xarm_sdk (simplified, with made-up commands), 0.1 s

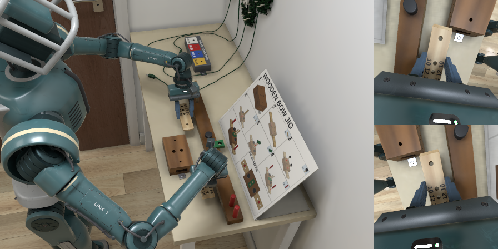R 496 -153 63, 0 34 -94, 100 0 0, 40. L 495 148 64, 0 -34 -94, -100 0 0, 40. Base. Camera 245 -873 1185, 16 65 -75, 98 -21 3
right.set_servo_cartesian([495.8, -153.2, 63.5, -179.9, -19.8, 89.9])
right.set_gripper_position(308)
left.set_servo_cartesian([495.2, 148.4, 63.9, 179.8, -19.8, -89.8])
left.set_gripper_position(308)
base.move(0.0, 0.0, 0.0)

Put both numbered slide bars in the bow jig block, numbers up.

right.set_servo_cartesian([461.3, -151.3, 49.5, -179.5, -20.0, 89.9])
right.set_gripper_position(5)
left.set_servo_cartesian([459.9, 145.9, 50.9, 179.5, -20.2, -90.2])
left.set_gripper_position(5)
